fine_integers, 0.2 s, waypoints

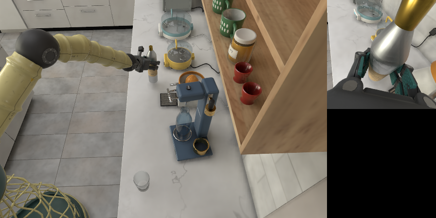R 1064 -71 182, 79 11 -61, 14 -99 0, 55. Camera 385 -812 1082, 43 42 -80, 68 -73 -1
106415,-7056,18151,-27533,-2005,-13608,5533

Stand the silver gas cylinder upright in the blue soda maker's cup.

106229,-7119,22912,-27510,-2015,-13657,4553
